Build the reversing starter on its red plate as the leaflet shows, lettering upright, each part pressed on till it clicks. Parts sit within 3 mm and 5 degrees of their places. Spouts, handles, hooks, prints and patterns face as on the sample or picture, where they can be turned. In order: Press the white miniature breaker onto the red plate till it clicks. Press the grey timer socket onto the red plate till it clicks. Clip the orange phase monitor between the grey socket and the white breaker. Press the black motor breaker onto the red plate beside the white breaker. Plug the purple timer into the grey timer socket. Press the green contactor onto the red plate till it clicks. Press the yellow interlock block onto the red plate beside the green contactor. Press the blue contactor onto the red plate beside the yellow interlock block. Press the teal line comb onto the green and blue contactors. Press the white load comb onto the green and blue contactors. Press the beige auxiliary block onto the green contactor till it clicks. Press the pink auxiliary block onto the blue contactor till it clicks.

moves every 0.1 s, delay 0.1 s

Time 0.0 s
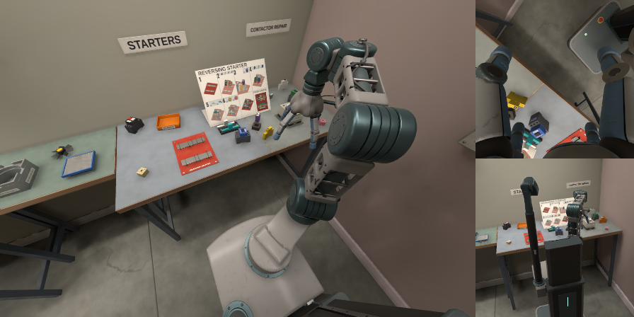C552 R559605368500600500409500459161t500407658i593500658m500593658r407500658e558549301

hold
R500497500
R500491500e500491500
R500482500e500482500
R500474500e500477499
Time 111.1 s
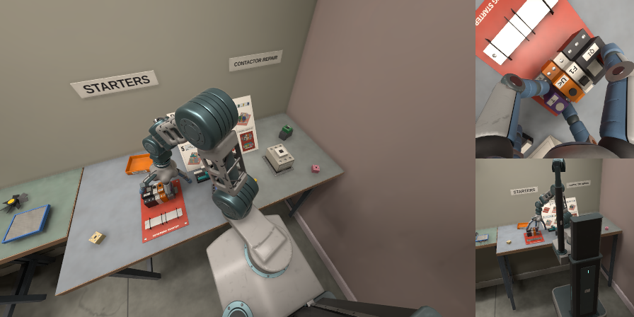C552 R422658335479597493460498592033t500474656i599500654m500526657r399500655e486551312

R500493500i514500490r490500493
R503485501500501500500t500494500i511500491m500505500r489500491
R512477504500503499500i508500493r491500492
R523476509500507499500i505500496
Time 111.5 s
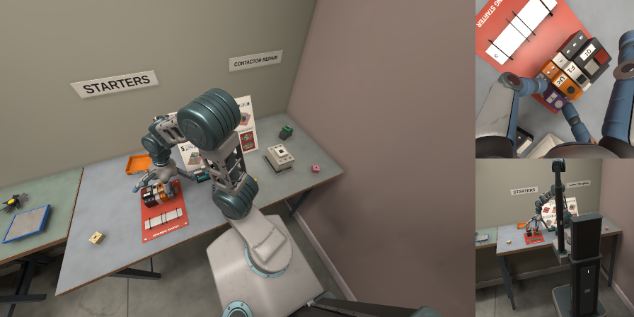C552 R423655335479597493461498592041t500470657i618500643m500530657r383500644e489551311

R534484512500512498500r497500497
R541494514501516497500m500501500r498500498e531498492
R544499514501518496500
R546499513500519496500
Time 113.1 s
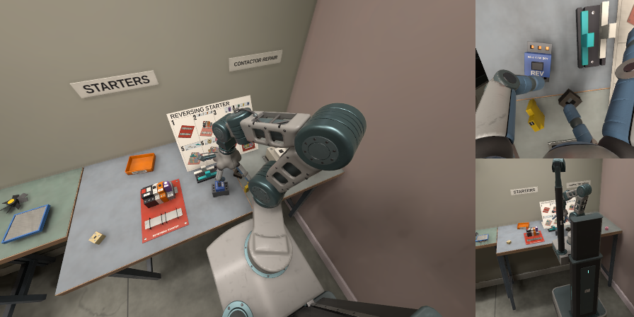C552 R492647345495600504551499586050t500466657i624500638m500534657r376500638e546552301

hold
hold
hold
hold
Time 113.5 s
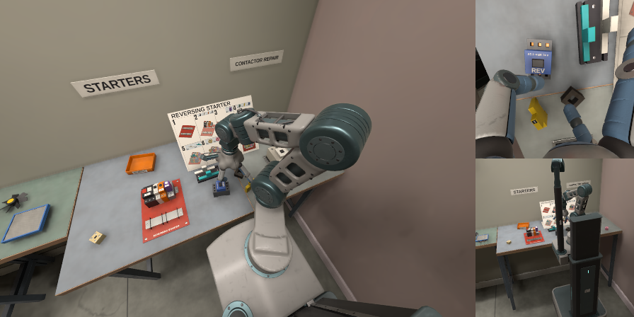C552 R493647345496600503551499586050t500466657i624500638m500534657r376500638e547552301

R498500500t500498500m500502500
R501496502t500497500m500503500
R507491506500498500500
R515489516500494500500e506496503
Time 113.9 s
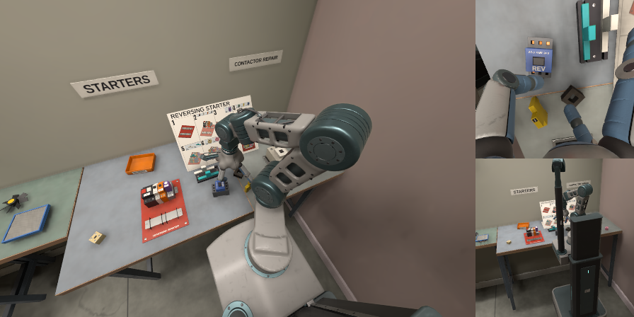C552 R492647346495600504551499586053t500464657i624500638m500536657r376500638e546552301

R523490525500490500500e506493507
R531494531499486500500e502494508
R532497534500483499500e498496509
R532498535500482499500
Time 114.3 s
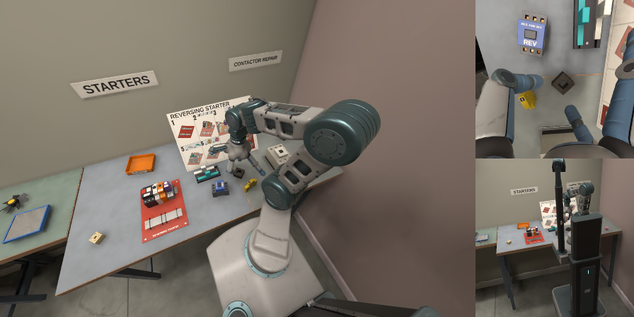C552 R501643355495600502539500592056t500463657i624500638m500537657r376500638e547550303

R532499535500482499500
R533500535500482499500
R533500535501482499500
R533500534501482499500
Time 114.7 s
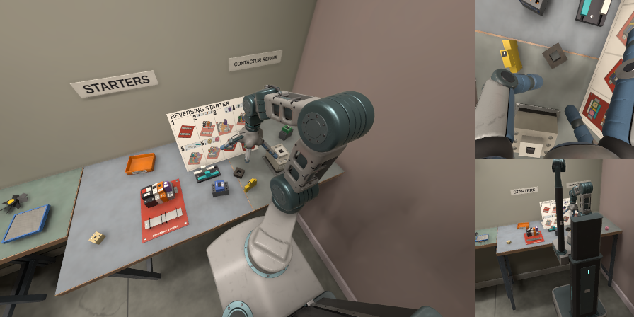C552 R515642370496600500512500599056t500463657i624500638m500537657r376500638e546549310

R533500534501482499500
R532500535501481499500
R532500535501481499500
R532500534501482499500
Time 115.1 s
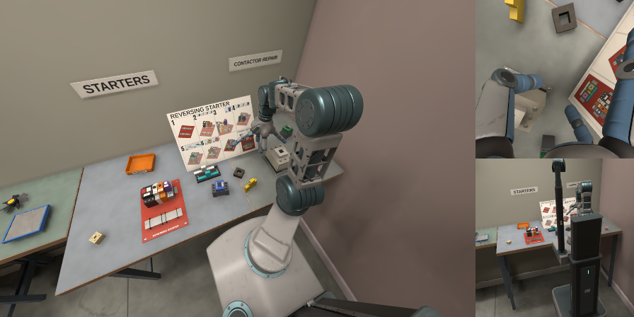C552 R529642385496600499485500599056t500463657i624500638m500537657r376500638e547551320

R532500535501482499500
R532500535501482499500
R532500535501482499500
R532500534501482498500
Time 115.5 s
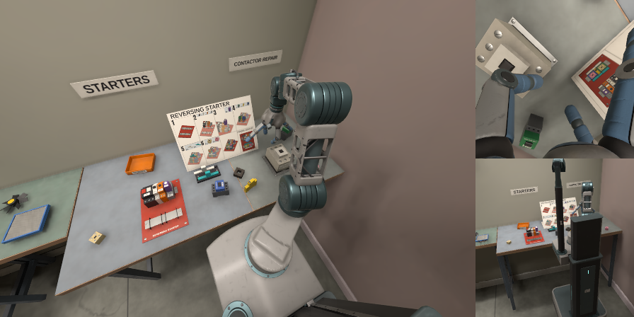C552 R541642398497600499462500592056t500463657i624500638m500537657r376500638e550555332

R532500534501482498500
R532500535501481499500
R532500535501481499500
R532502535501482499500
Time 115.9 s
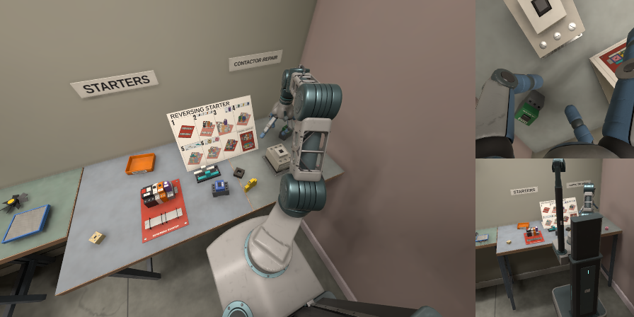C552 R557642415499600499436500576056t500463657i624500638m500537657r376500638e554562345

R531505534501482499500
R529509532501483499500
R525513528502484499500
R515515518502488499500
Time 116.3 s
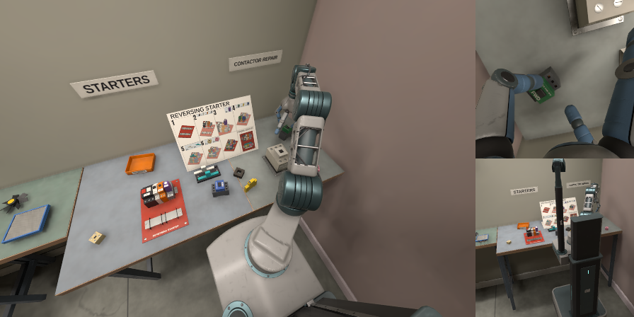C552 R570644429499600499418500557056t500463657i624500638m500537657r376500638e558575359

R506513508501490499500
R501507502501478500500
R500502501501463500500
R500500500500456500500
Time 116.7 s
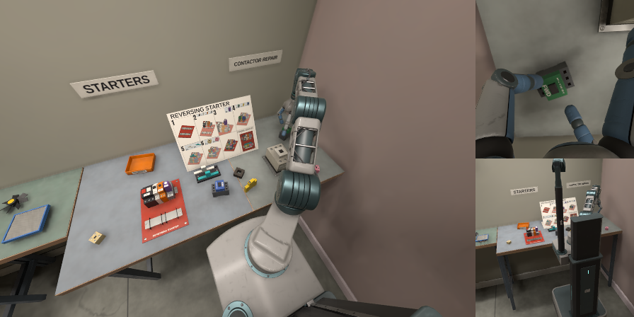C552 R575649434500600500406500535056t500463657i624500638m500537657r376500638e560581363

R498500500500455500500
R499500500500454500500
R501499500500455500500
R500499500500462500500
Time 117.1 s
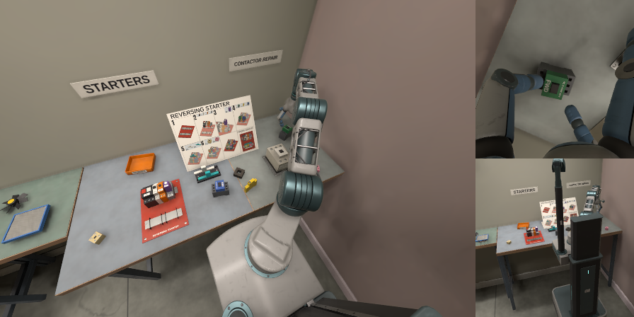C552 R575649434500600500405500470056t500463657i624500638m500537657r376500638e561582363

R499500500500471500500
R500500500501483500500
hold
R500500500
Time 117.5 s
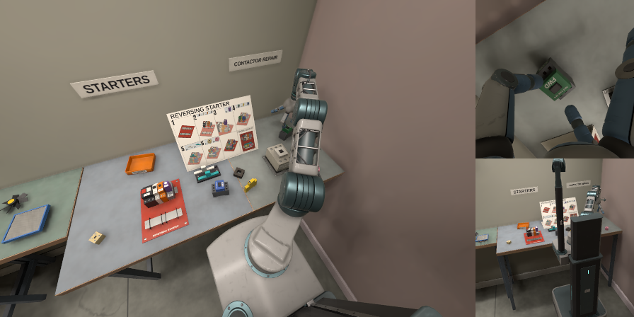C552 R575649434500600500426500432056t500463657i624500638m500537657r376500638e562583363

hold
hold
hold
R501505499e503503500
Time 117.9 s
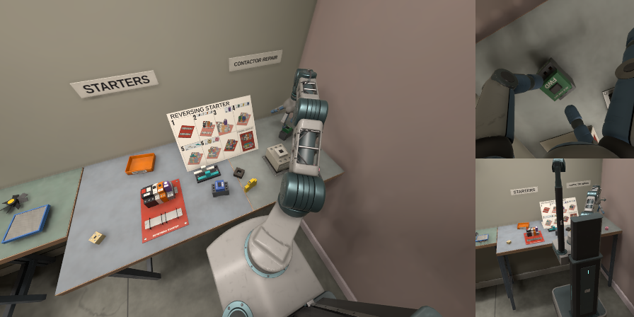C552 R575649434500600500427500432056t500463657i624500638m500537657r376500638e562583363

R502510498499501499500e502506500
R502514498e501506500
R501516500t500505500m500494500e501504500
R500516500t500511500m500488500e501504500
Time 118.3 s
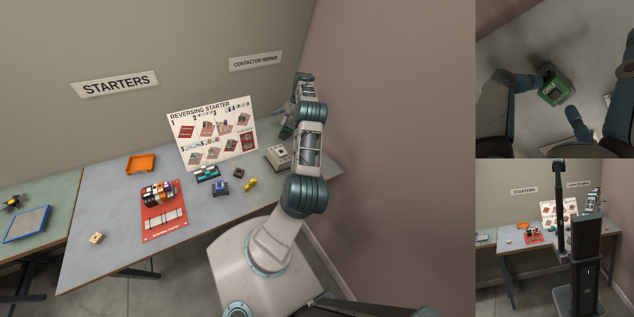C552 R575654434501600500426500433055t500463657i624500638m500537657r376500638e562585363

R500512500t500511500e501503500
R500506499t500508500m500492500e501501499
Rt500506497i498500501m500489495r501500501e501500499
Rt500516491i494500505m500473485r504500503
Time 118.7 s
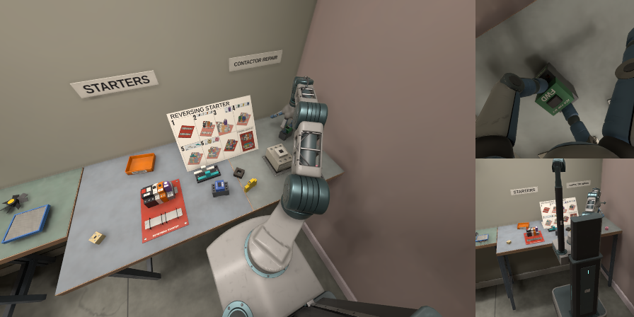C552 R576658434501600500426500433037t500472658i623500639m500528658r376500638e563586363

R500501500t500525485i493500506m500461474r507500506
R500499500t500525486i493500505r507500506
R500493500t500525486i493500505m500462475r507500505
R498486499i493500505r507500505
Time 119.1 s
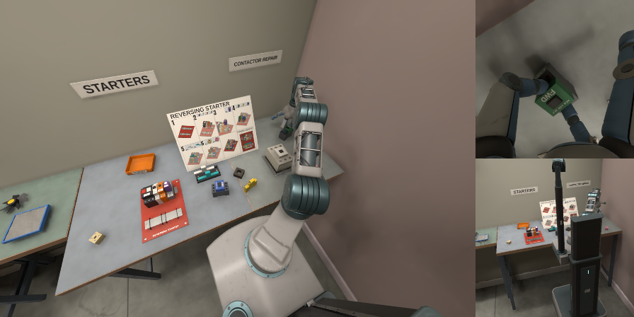C552 R575658433501600499426500433033t500474656i616500645m500526656r383500644e563586363

R488479491t500525487i493500505r507500505
R477475481500502500500i493500505r507500505
R469473473500506500500i493500504r507500505
R465475470500509500500i493500504r507500504
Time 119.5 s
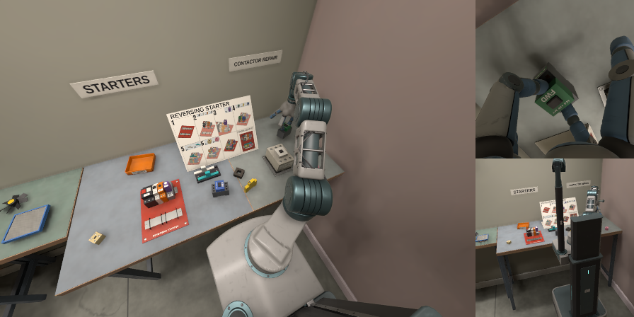C552 R569650428501600500424500434033t500474656i608500650m500526657r391500650e561579358

R462476468500512501500i492500504
R461476467499515501500
R461476467499517500500i495500503r504500502
R460477468499516500500r505500502
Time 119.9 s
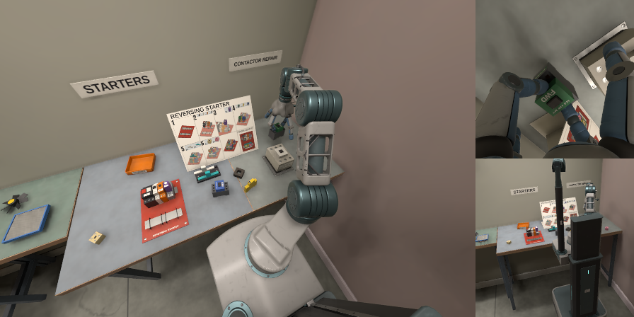C552 R553640415501600500413501450033t500474656i600500655m500526657r397500653e556566345

R460477467499516500500
R461477467499516501500
R460478467499516501500
R460479467499516500500
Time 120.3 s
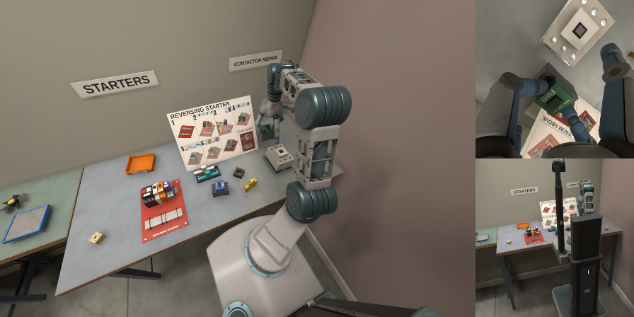C552 R537630401500600500404500472033t500474656i598500656m500526657r402500655e551557332

R459482466499516500500
R458484466499516500500
R458486466499516500500
R457489466499516500500
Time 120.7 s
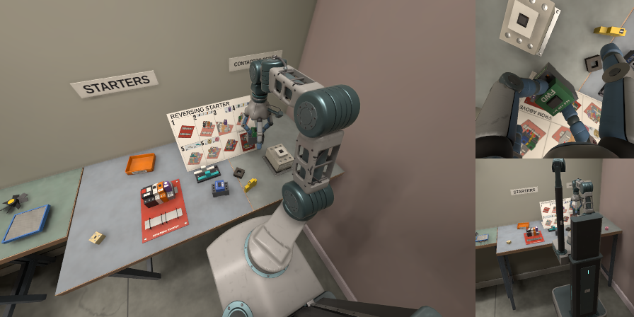C552 R520623386501600500400501495033t500474656i597500656m500526657r402500655e548552321

R456492465500516501500
R456494465500517501500
R456496465499517500500
R456499465499516500500
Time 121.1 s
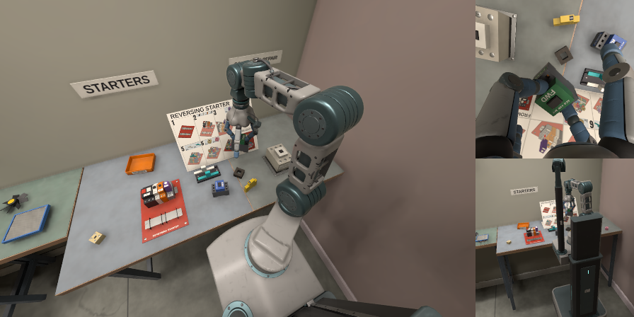C552 R502620371500600500402500520033t500474656i597500656m500526657r402500655e545550314

R456502465499516500500
R457504465499516501500
R456507466499516501500
R456509466499516501500
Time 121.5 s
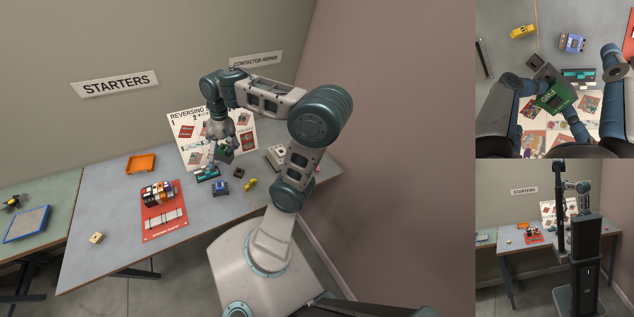C552 R486622358501600500408501540033t500474656i597500656m500526657r402500655e541549313

R457512466500516500500
R457514467500516500500
R458515467499516501500
R458515467499516501500e472505506
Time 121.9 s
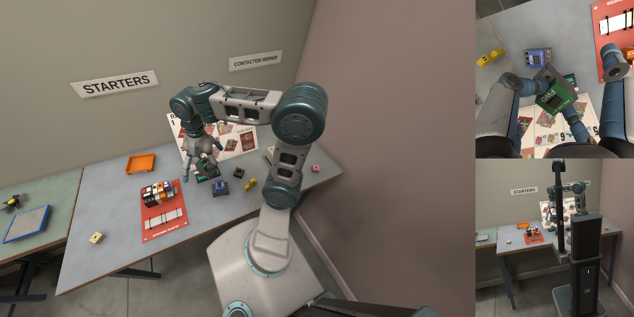C552 R466628342501600500422501563033t500474656i597500656m500526657r402500655e533549315

R458515467500516501500e468507503
R459515466500515500500e466507501
R458515467499515501500
R458516467499516501500
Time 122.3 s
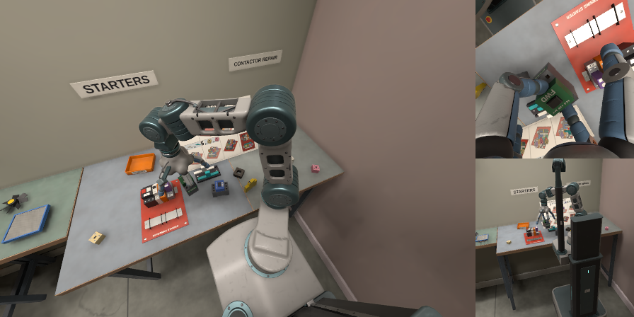C552 R448634327501600500439501579033t500474656i597500656m500526657r402500655e519552316

R459515467500516501500
R459515467500514501500
R459516468500509501500
R461517469500505501500
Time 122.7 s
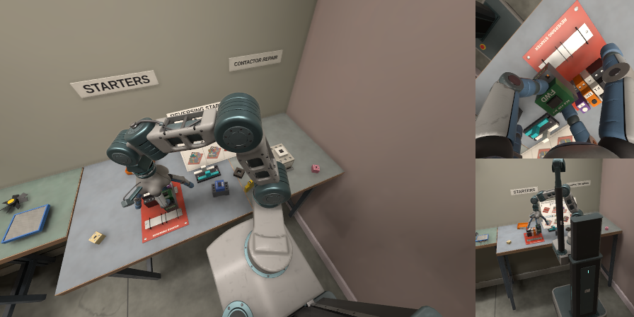C552 R433640315500600500456501590033t500474656i597500656m500526657r402500655e502555314

R465518472
R470518475
R480516484t500524488m500461474r501500501
R490512492e488509497
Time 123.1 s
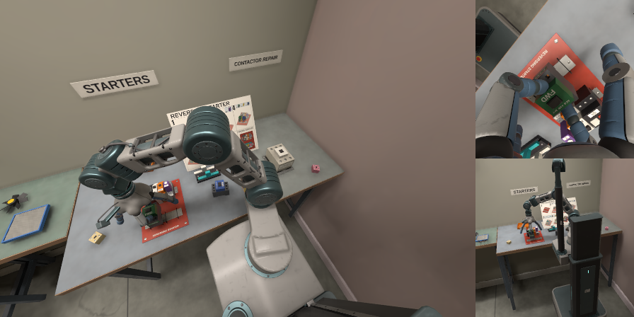C552 R417649301500600500460500592033t500474656i597500656m500526657r402500655e486560310

R497506498e496506500
hold
R501499500500500500500
hold
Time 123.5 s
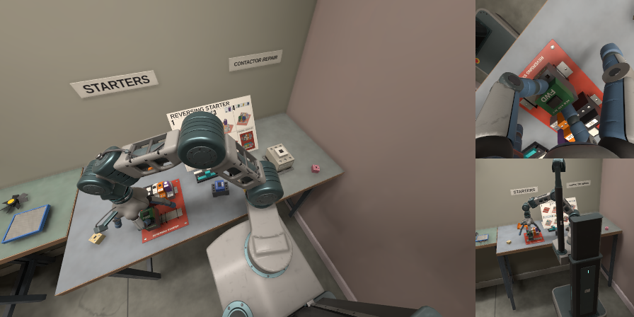C552 R415652300500600500460500592033t500474656i597500656m500526656r403500656e482562309

R501500500
R500502501
R501505501
R501507501
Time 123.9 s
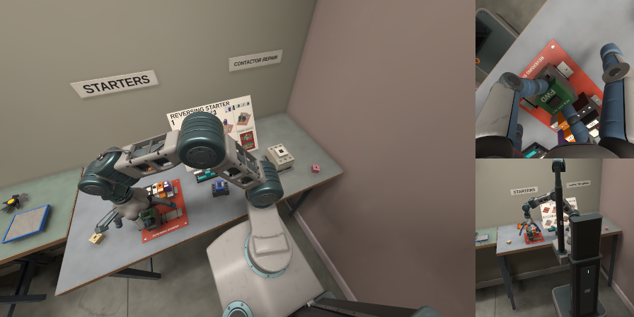C552 R415653300500600500460500592033t500474656i597500656m500526656r403500656e482562309

R501507500501500501500
R500507500
R500508500
R500509500
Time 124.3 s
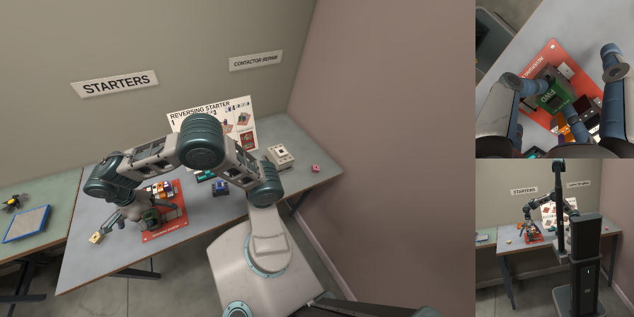C552 R415656301499600501460499592033t500474656i597500656m500526656r403500656e482563309

R501510500
R501513500
R501515500t500525486m500462475
R500515500
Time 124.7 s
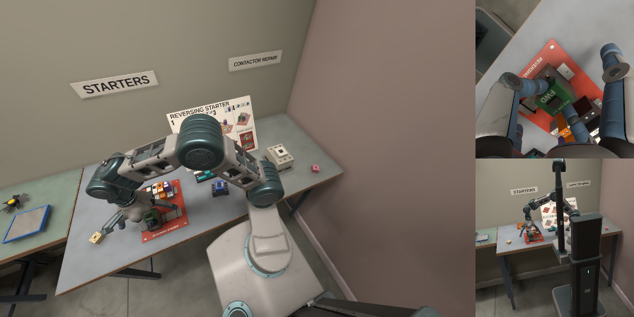C552 R415658301498600500461499592033t500474656i597500656m500525656r403500656e481564309

hold
hold
hold
R500507500
R500501500
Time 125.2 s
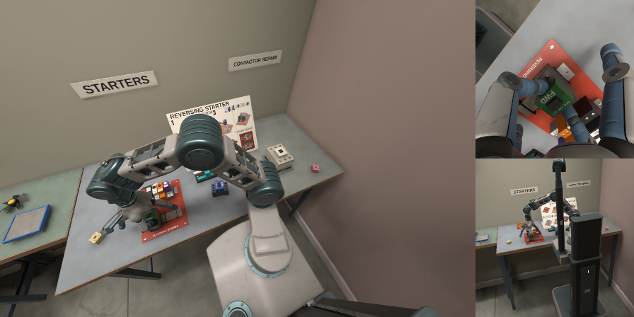C552 R414658301498600501461499592033t500474655i597500656m500526655r403500656e481564309

R500499500
R500497500
R500497500
R500497500
hold
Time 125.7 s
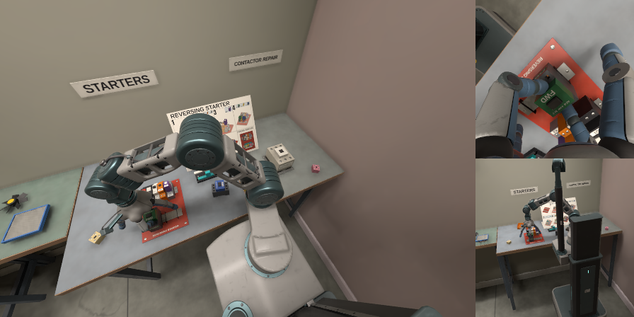C552 R415657300499600501460499592033t500474655i597500656m500526656r403500656e482563308

hold
R500499500t500513495m500479490
R500500500t500501500m500501500
Rt500498500m500502500
Rt500497500m500503500
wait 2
R500494500i502500499m500502500r498500499
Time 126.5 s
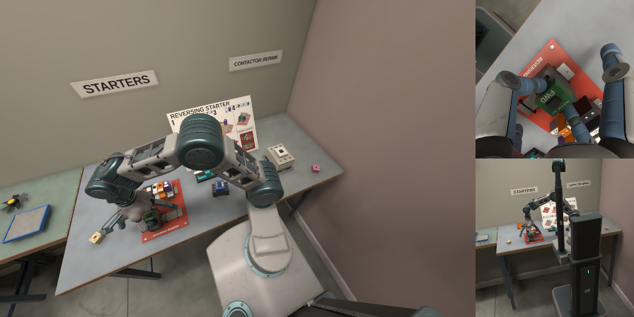C552 R415657301499600500460499592040t500470656i597500656m500529656r403500656e482563309

R501486501t500498501i514500492m500503501r486500492
R507476507500502500500t500497501i518500489m500504501r483500490
R515471515500505499500i518500488r483500489
R525479526500510499500t500498501i514500490r486500490
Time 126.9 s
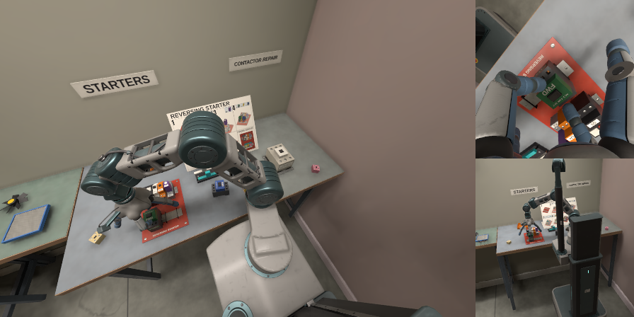C552 R416652302499600501461499592045t500468656i608500650m500532657r393500651e484561309

R534491535500515500500t500498501i510500492r489500491
R540498539500518500500m500501500
R542500539499519500500i503500497
R542500538499519499500r498500498
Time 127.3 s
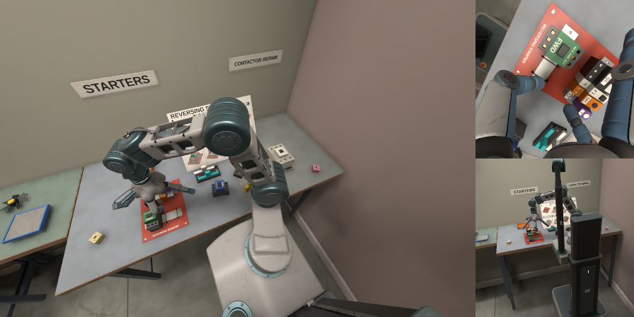C552 R429646315499600501481499598049t500466657i622500640m500534657r378500640e498556314

R543500537500519499500
R545500535500519499500
R546500532500519499500
R547500530500519499500
